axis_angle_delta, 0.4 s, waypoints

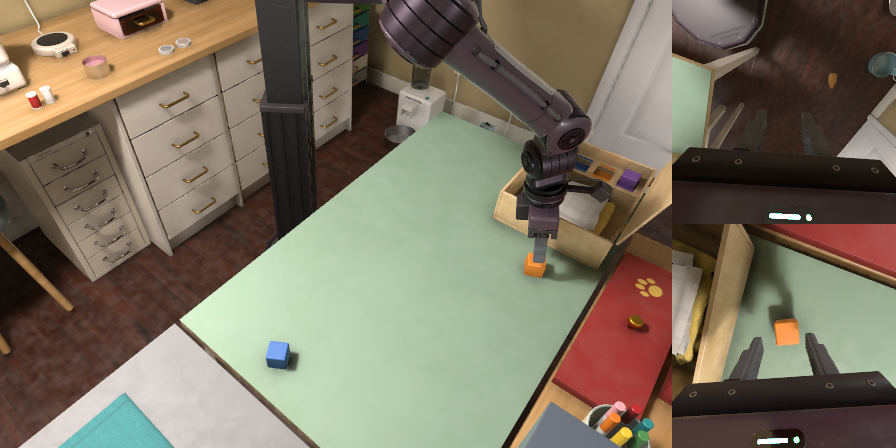R 441 -444 71, 20 -4 -98, -20 -98 0, 51. L 361 280 187, 6 -2 -100, 33 95 0, 41. Base. Camera 112 -1084 759, -7 69 -72, 100 9 -1

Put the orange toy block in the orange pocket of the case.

right position: 0.3 -0.5 -3.2; rotation: 0.31 -0.95 0.00 0.1
left position: 0.0 0.0 0.0
base: 0.0 0.0 0.0
